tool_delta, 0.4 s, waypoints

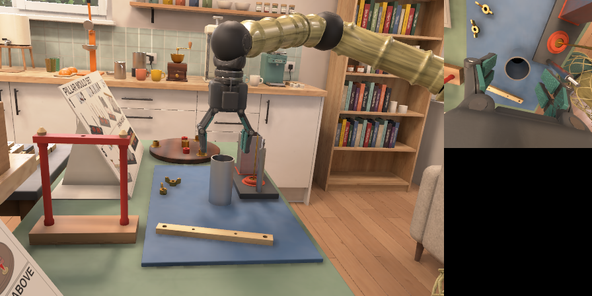R 20 228 791, 0 100 0, 99 0 14, 85. Camera 378, 2 28 96, 100 -7 0

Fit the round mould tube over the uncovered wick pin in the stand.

R500499518500500500489
